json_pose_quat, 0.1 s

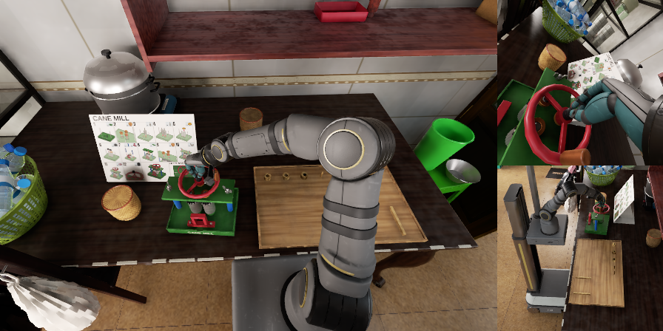R 443 295 958, 5 7 -100, 50 86 9, 3, tips 13 32 104, 18 47 105, 4 47 106. Base. Camera 15 154 1543, 61 -4 -79, -7 -100 0
{"arm": {"position": [0.443, 0.295, 0.958], "rotation": [0.013, 0.259, 0.965, 0.042], "gripper": 0.003, "thumb": [0.013, 0.032, 0.104], "index": [0.018, 0.047, 0.105], "middle": [0.004, 0.047, 0.106]}, "base": [0.000, 0.000, 0.000]}

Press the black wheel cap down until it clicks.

{"arm": {"position": [0.443, 0.296, 0.966], "gripper": 0.018, "thumb": [0.013, 0.023, 0.104], "index": [0.018, 0.056, 0.105], "middle": [0.004, 0.055, 0.106]}}
